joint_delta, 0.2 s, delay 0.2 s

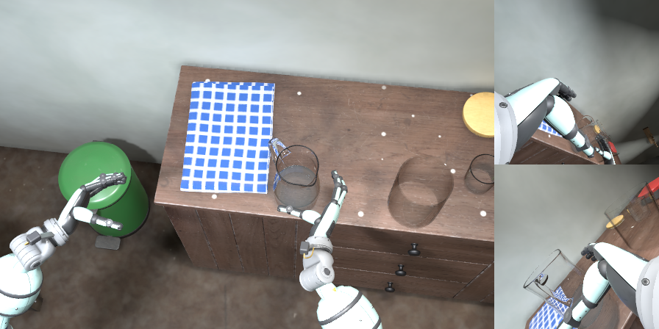R joints 38 52 -37 116 6 -51 138, 658 -246 944, 74 63 -23, 65 -76 1, 96, tips 15 -31 112, 21 124 112, 4 124 113, -12 125 110. L joints 32 42 -5 125 69 -52 89, 533 160 1072, 17 -98 -4, -98 -18 4, 96, tips 15 12 123, 21 -106 124, 4 -106 125, -13 -107 122. Torso joints 260. Camera 86 -266 2473, 37 10 -92, 14 -99 -5

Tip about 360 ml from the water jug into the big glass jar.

R515386472540335231537500t499500501i500500500m500500500r500500500 L502500500500500499501500 T499
